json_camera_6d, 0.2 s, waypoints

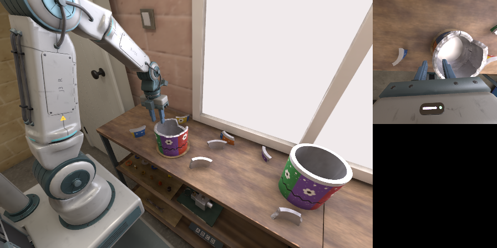R -130 -20 766, 7 81 58, 91 19 -38, 38. Camera 579, -2 -80 -60
{"arm": {"position": [-0.130, -0.020, 0.766], "rotation": [0.416, -0.553, 0.722, 0.907, 0.190, -0.377], "gripper": 0.038}}

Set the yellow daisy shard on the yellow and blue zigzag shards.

{"arm": {"position": [-0.113, -0.042, 0.780], "rotation": [0.502, -0.537, 0.678, 0.862, 0.255, -0.437], "gripper": 0.038}}
